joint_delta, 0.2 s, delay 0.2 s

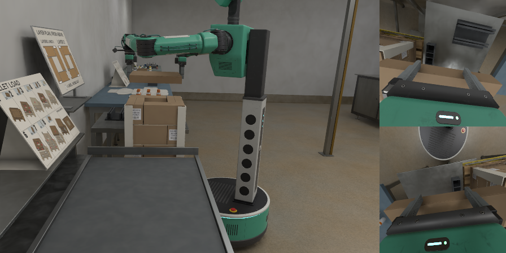R joints 81 1 -85 115 84 -99 86, 344 109 1078, 0 -1 -100, -47 88 -1, 110. L joints 82 45 -79 94 83 -96 -104, 634 263 1078, 1 1 -100, 47 -88 0, 110. Torso joints 734. Base. Camera -424 1927 1267, 35 -90 -26, -93 -37 4

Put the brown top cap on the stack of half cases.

R502499500494494501495499 L498501501505506500500500 B447596499
